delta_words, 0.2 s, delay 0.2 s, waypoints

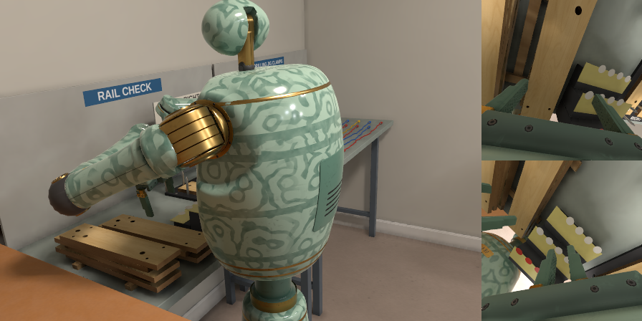R -229 423 1354, 16 91 -38, -35 41 84, 20. L -268 463 1166, 10 97 22, 40 -25 88, 110. Base. Camera 623, -2 29 96, 100 6 0

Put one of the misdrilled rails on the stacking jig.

R right 74 up 9 away 4 tipnear 14 ccw 7 tipright 8 L left 25 down 7 away 13 tipnear 6 cw 3 tipleft 3 B500499500
